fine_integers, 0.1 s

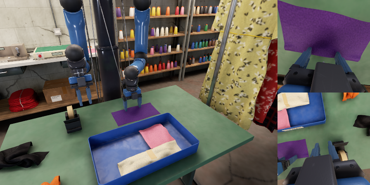R 472 -264 166, 37 0 -93, 0 -100 0, 30. L 398 -3 16, 0 0 -100, 0 -100 0, 80. Base. Camera 1117 -287 548, -79 36 -49, 42 91 -1
47205,-26414,16647,30821,75,5892,2975,39798,-294,1633,-31386,10,14,8019,0,0,0

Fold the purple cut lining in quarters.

47179,-26390,16649,30810,103,5904,2975,39802,-282,1323,-31389,34,10,8019,-8,-1,1
